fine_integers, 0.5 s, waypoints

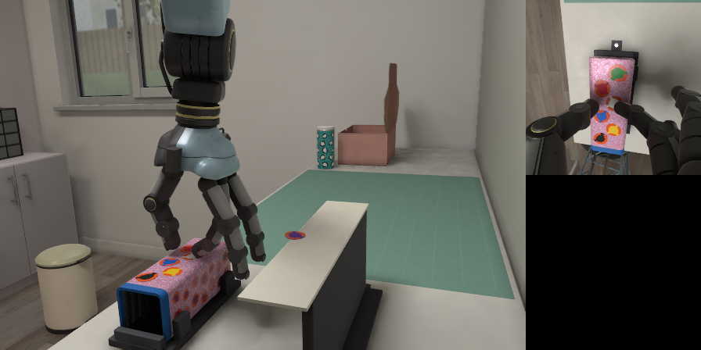R 546 -368 108, 6 12 -99, -40 -91 -13, 22, tips 0 -34 176, 30 94 177, 0 11 178, -30 95 177. Camera -75 -464 341, 98 -2 -22, -3 -100 -4
54604,-36842,10757,-29452,6211,-496,2186,0,-3414,17572,3034,9421,17671,0,1101,17777,-3034,9455,17654

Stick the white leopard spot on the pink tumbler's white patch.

55329,-35363,10361,-29457,6206,-497,2262,0,-3367,17566,3034,9418,17676,0,1137,17824,-3034,9426,17667
